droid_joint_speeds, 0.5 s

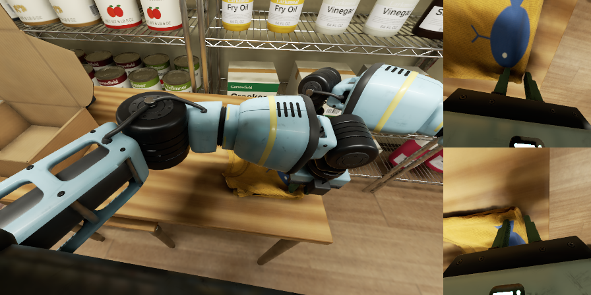R joints 122 27 -101 79 -83 84 50, 579 -162 834, -8 0 -100, 1 -100 0, 30. L joints 116 -15 -94 73 82 -86 89, 443 -167 831, 9 0 -100, 1 -100 0, 30. Torso joints 356. Base. Head 8 50. Camera 208 11 1253, 64 9 -77, 14 -99 0

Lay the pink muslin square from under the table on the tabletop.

[0.07, 0.03, 0.04, 0.03, 0.04, 0.08, 0.00, 0.61, 0.06, -0.02, 0.08, -0.01, 0.03, -0.08, 0.00, 0.61, -0.003, 0.000, 0.000, 0.000, 0.00, 0.00]
